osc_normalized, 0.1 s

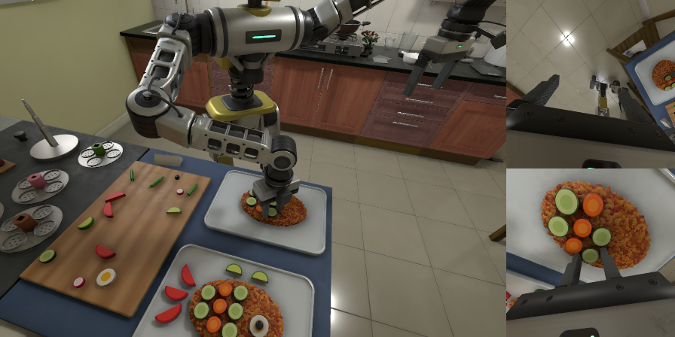R 463 -124 841, 0 0 -100, -3 100 0, 36. L 439 322 1122, 0 0 -100, 0 -100 0, 110. Base. Camera 776 -356 1357, -65 34 -68, 42 90 5

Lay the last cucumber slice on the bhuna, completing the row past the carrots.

[-0.002, -0.013, 0.044, 0.000, 0.000, 0.014, 0.35, 0.000, 0.000, 0.000, 0.000, 0.000, 0.000, -1.00, 0.000, 0.000, 0.000]
